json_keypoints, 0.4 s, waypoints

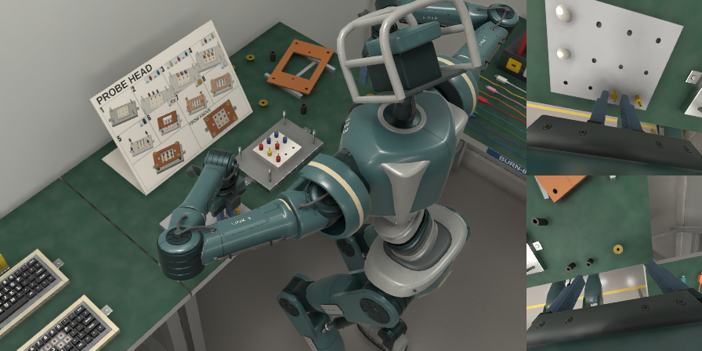R 301 -340 140, 1 1 -100, 0 -100 -1, 110. L 311 270 44, -1 0 -100, 0 -100 0, 22. Base. Camera -385 871 1357, 43 -45 -78, -74 -68 -1
{"right": {"points": [300.6, -340.5, 260.1, 301.4, -274.9, 140.4, 301.2, -404.9, 139.8]}, "left": {"points": [312.2, 270.0, 163.9, 311.4, 249.2, 43.9, 311.4, 291.5, 44.0]}, "base": [0.0, 0.0, 0.000]}

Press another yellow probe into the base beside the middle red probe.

{"right": {"points": [300.6, -340.8, 260.2, 301.4, -275.2, 140.5, 301.2, -405.2, 139.8]}, "left": {"points": [312.1, 269.9, 164.3, 311.4, 260.3, 44.2, 311.4, 280.5, 44.3]}, "base": [-0.2, 0.1, 0.000]}
